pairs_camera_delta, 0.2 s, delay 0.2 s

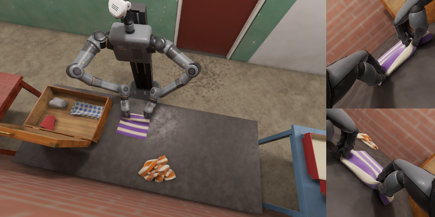R -289 53 1283, 1 69 73, 7 72 -69, 5, tips 18 35 123, 24 56 125, 6 57 125, -13 50 121. L -141 65 1288, -17 71 69, 32 -62 72, 0, tips 16 -38 124, 24 -53 126, 6 -52 124, -13 -48 121. Base. Camera 1999, 3 -39 -92

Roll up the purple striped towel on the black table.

R: position x=+6 y=-43 z=+13 rotation rx=+0.7 ry=+0.0 rz=+0.0 grip=-5 thumb thumb_x=+5 thumb_y=+39 thumb_z=-21 index index_x=-2 index_y=-27 index_z=-13 middle middle_x=+0 middle_y=-16 middle_z=-8 ring ring_x=+0 ring_y=-6 ring_z=-3 | L: position x=+7 y=-42 z=+11 rotation rx=+0.3 ry=+0.0 rz=-0.1 thumb thumb_x=+7 thumb_y=-41 thumb_z=-24 index index_x=-2 index_y=+27 index_z=-14 middle middle_x=+0 middle_y=+12 middle_z=-7 ring ring_x=+0 ring_y=+0 ring_z=+0 | base forward=+0 left=+0 turn_left=+0.0
